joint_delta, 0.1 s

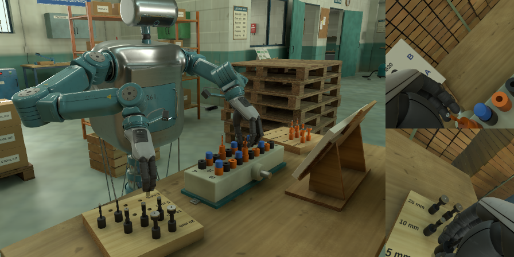R joints 61 65 -54 111 40 -86 74, 532 -388 902, 0 0 -100, 83 -56 0, 11, tips 15 35 124, 24 60 125, 7 61 125. L joints 81 0 -67 75 33 -87 58, 602 -52 939, 0 0 -100, -100 10 0, 21, tips 15 -29 124, 23 -65 125, 5 -64 125. Torso joints 257. Base. Camera 1075 -812 1238, -65 71 -28, 74 67 -2

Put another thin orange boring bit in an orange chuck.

R549452495514510442489489t502516494i498492497m500493497 L522544528564529450495506t500503500i500497500m501496500 B500500500
